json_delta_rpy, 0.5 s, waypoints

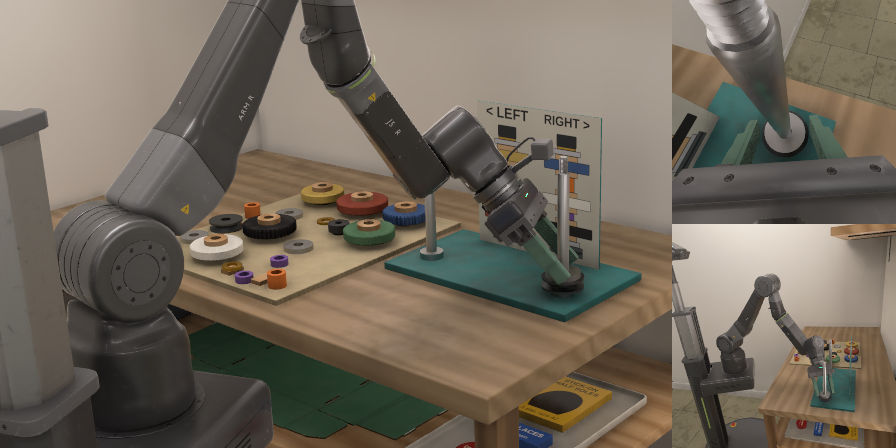R 509 -414 55, 3 -64 -77, -100 -4 -1, 58. Base. Camera -926 -705 617, 87 38 -32, 38 -92 -6

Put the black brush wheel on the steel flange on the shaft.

{"arm": {"position": {"x": -0.8, "y": 92.2, "z": 31.1}, "rotation": {"roll": -0.2, "pitch": 0.6, "yaw": 2.9}, "grip": 0.45}, "base": {"forward": 0.0, "left": -0.1, "turn_left": 0.0}}
